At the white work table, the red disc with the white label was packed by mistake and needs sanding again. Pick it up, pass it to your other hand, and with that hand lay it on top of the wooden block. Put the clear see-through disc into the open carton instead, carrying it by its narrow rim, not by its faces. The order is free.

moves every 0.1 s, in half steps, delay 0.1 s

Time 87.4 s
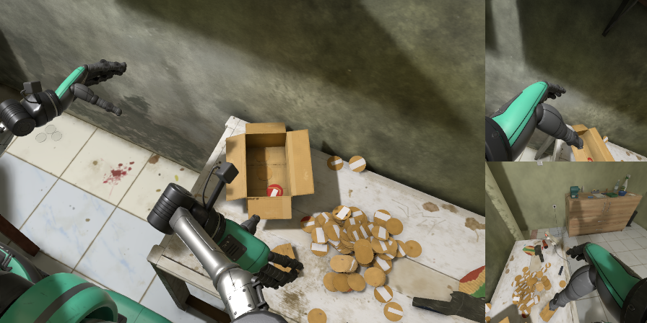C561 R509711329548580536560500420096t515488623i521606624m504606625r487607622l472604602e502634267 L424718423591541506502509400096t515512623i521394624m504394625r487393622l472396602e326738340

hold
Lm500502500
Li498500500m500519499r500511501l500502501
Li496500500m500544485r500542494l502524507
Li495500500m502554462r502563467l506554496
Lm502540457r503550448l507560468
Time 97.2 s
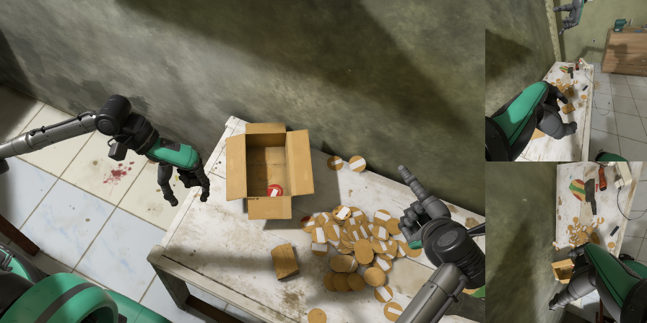C561 R568694346470530591544589485072t515488623i515606624m506544574r490540566l479539560e505658250 L467724356506587451400503494028t515483624i515424625m506456574r490460566l478461560e361714376

L527502463505520506500
L513500481503510503500
L503500492
R497498499 L499498498500500500500
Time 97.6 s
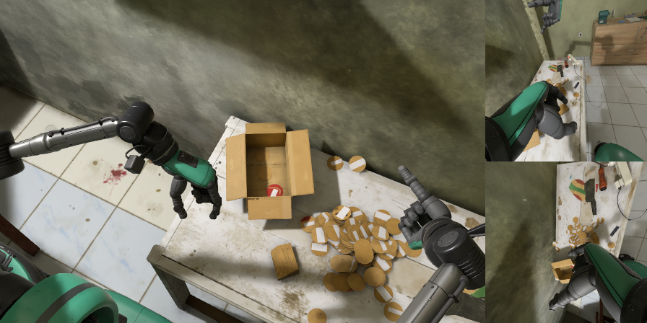C561 R568694346470530591544589485072t515488623i515606624m506544574r490540566l479539560e505658250 L471724351499588453400500503028t515483624i515424625m506456574r490460566l478461560e368712375

hold
hold
L501500502
R500506500e503512501 L501506502
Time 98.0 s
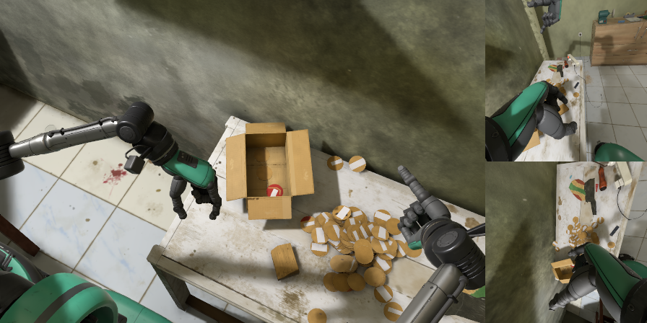C561 R568693345470530591544589485072t515488623i515606624m506544574r490540566l479539560e505658250 L471724351498588453400500503028t515483624i515424625m506456574r490460566l478461560e368712375

R501514502e503524501 L500514500e502520495
R501526502e503542501 L498524501e503536497
R501532502e504562500 L500534500e504546500
R501542502498500501500e505586502 L501542502e504552505
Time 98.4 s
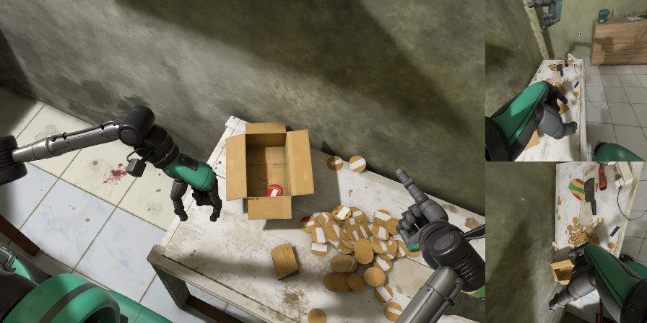C561 R568699346470530591544589485072t515488623i515606624m506544574r490540566l479539560e506666250 L471729351498588453400500503028t515483624i515424625m506456574r490460566l478461560e368718374

R499548503e506616508 L500548500498500501500e504556505
R499558503e504630514 L498554501e502560504
R498546505e503612516 L500550500e503558505
R500546500e502590514 L500546500e505556506
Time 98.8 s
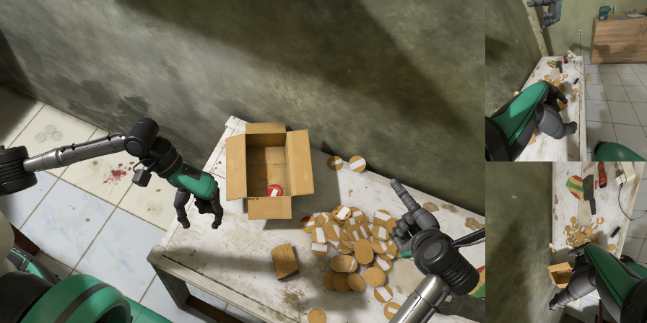C561 R568711346470531591543589484072t515488623i515606624m506544574r490540566l479539560e507690252 L471742351498588452400500503028t515483624i515424625m506456574r490460566l478461560e369730375

R500542500e501578513 L500542500e505556506
R500544500e501576513 L500542500e505556506
R500542500e501570513 L500540500e504554509
R501542502e501568513 L498542501e504554509
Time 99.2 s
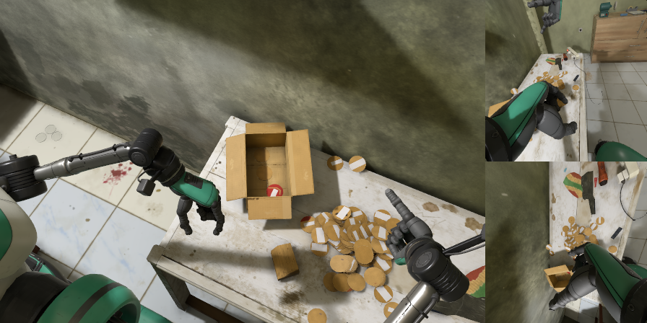C561 R568720346470530591543589484072t515488623i515606624m506544574r490540566l479539560e507706255 L471750351498588452400500503028t515483624i515424625m506456574r490460566l478461560e370742376

R498540501e501566513 L498542501e504554509
R500540500e501566513 L500540500e507554510
R500540500e503564512 L500538500e508554512
R500542500e502568514 L500542500498500501500e507558510
